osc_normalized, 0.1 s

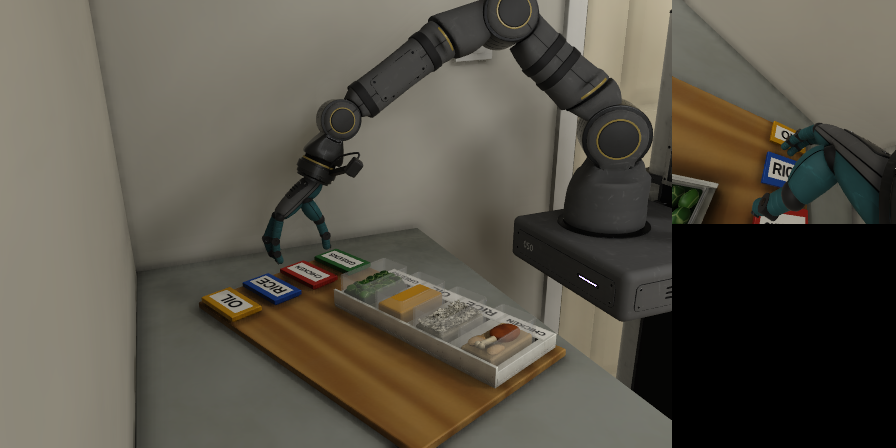R 581 -74 102, -14 9 -99, 99 -2 -14, 68, tips 13 -1 104, 18 79 105, 4 80 105. Base. Camera 781 806 467, -27 -90 -34, -95 30 -5

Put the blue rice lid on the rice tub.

[0.063, -0.062, -0.034, -0.025, -0.050, 0.138, -0.68, 0.000, 0.000, 0.000, 0.000, 0.000, 0.000, 0.000, 0.000, 0.000, 0.000, 0.000, 0.000]
